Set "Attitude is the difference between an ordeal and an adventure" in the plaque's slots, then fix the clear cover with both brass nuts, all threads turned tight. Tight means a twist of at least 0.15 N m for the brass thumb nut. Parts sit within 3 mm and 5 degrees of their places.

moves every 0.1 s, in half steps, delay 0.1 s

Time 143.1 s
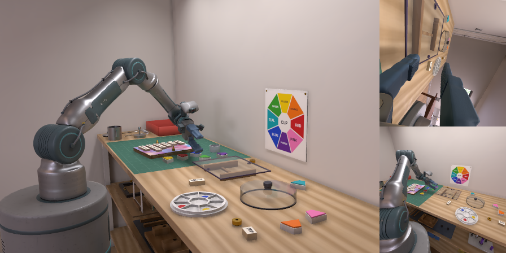C509 R508572608537525411505403475051e440499603

R499522497499500502500
R498512499
hold
R499498497
hold
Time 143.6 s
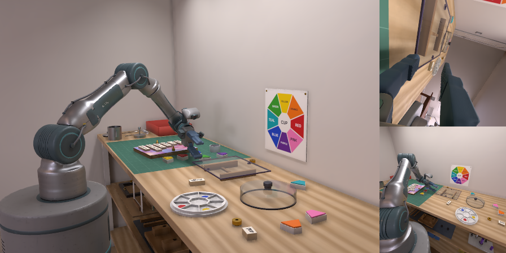C509 R508577608537523410509403479051e441503605

hold
hold
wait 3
R499506493
R498514490
R499530488
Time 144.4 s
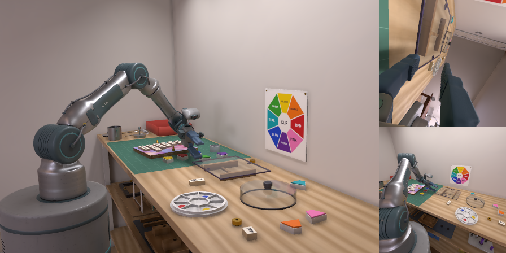C509 R508578607537523410509403478051e441503605

R502538488
R509528475
R513510464
R512498465
R507498479
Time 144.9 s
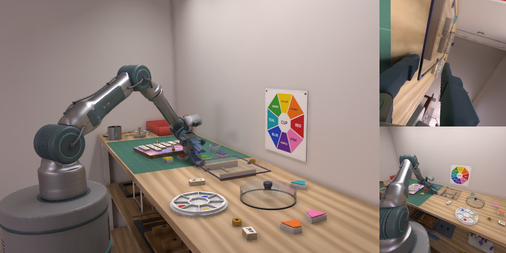C509 R510584602537523410509403479051e444505605

R503496490
hold
hold
hold
R499498497500500500460
R499498497500500500460
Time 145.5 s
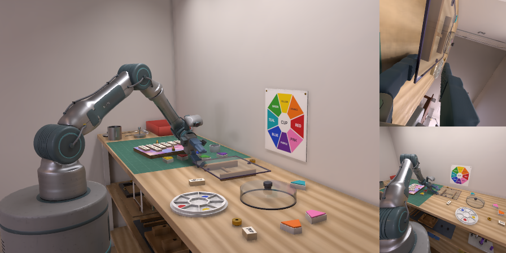C509 R511584600537523410509403478051e444504603

R499498497500500500460
R499496497500500500465
hold
hold
R498498499
hold
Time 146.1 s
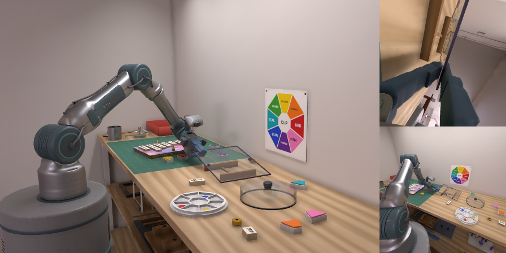C509 R511584600537523410509403479004e444504603

hold
hold
R499488497
R499478497
R499464497
R499456497
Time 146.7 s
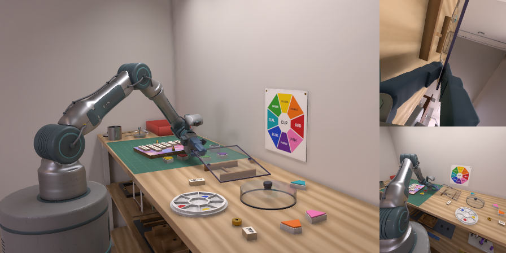C509 R511583600537524410510403478003e444503603

R499460497
R499472497497500496500
R499486497
hold
hold
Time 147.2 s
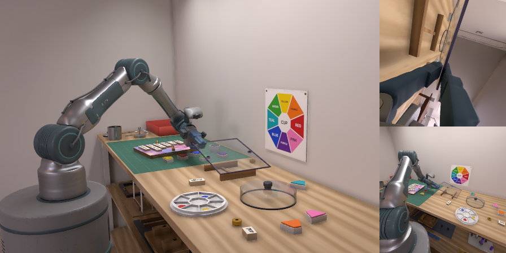C509 R511576600537523410509403479003e442499601

hold
R498490499499494497500
R496484503499488497500
R489474512499476497500
R477470524497464498500
R456466545497450498500
